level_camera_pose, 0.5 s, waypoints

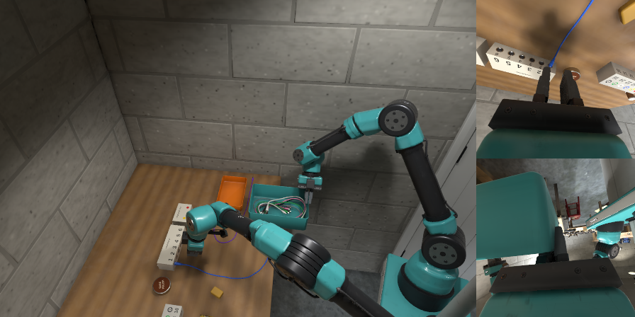R 267 1081 893, -10 77 -63, 99 0 -15, 3. L -193 1074 661, -25 97 1, 5 2 -100, 21. Camera 2021, -2 68 73, 100 2 0
R567770473490577437599500485003 L452768415475597501505502400021

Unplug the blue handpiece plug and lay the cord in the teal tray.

R567770473489576437599501485001 L437794416471596505485500401021
